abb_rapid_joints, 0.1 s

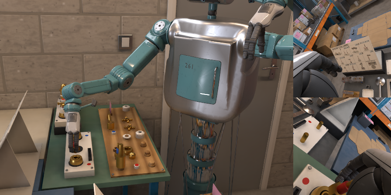R joints 43 18 -12 57 48 -68 -46, 594 -260 96, 0 0 -100, 74 67 0, 23, tips 15 27 124, 21 65 125, 4 65 125. L joints 102 65 -49 116 86 -108 46, 401 318 530, 0 0 -100, -100 0 0, 96, tips 15 12 123, 21 -106 124, 4 -106 125. Torso joints 405. Base. Camera 1289 598 696, -75 -56 -34, -61 79 3
T_ROB_R: MoveAbsJ [43.2,18.4,-12.0,57.4,47.8,-68.3,-46.2], vmax, fine, tool0;
T_ROB_R: g_MoveTo 23.2;
T_ROB_R: Set_thumb [15.1,26.7,124.2];
T_ROB_R: Set_index [20.9,64.7,125.3];
T_ROB_R: Set_middle [4.4,65.0,125.3];
T_ROB_L: MoveAbsJ [101.5,65.2,-48.9,116.4,85.7,-108.1,46.2], vmax, fine, tool0;
T_ROB_L: g_MoveTo 96.0;
T_ROB_L: Set_thumb [15.2,12.0,123.1];
T_ROB_L: Set_index [21.2,-105.7,124.2];
T_ROB_L: Set_middle [4.1,-106.2,125.3];
Set_torso [404.8];
Set_base [0.0,0.0,0.0];

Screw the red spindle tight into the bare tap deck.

T_ROB_R: MoveAbsJ [42.8,18.4,-12.0,58.0,47.6,-68.2,-45.9], vmax, fine, tool0;
T_ROB_R: g_MoveTo 8.7;
T_ROB_R: Set_thumb [16.4,46.8,118.1];
T_ROB_R: Set_index [20.3,52.9,121.4];
T_ROB_R: Set_middle [4.7,57.4,122.6];
Set_base [-0.1,0.0,0.0];
